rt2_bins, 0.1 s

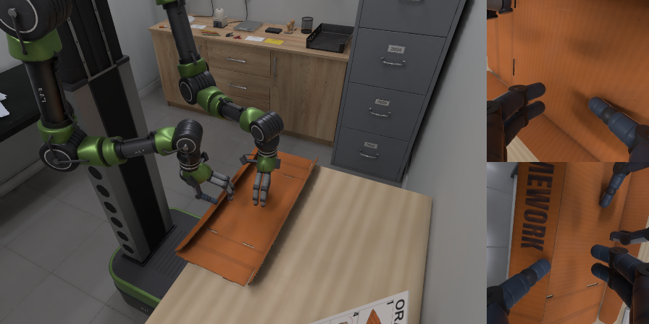R 388 -82 863, 54 19 -82, 78 25 57, 45, tips 0 -28 144, 12 34 147, -12 34 147. L 492 -10 835, 12 -56 -82, -14 81 -57, 48, tips 0 32 144, 12 -33 147, -12 -33 147. Base. Camera 790 -667 1595, -37 67 -64, 89 45 -4

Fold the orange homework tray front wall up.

0 121 127 132 128 127 139 172 128 126 129 128 128 128 128 128 128 128 128 128 128 128 128 87 128 128 128 128 128 128 128 128 128 128 128 128
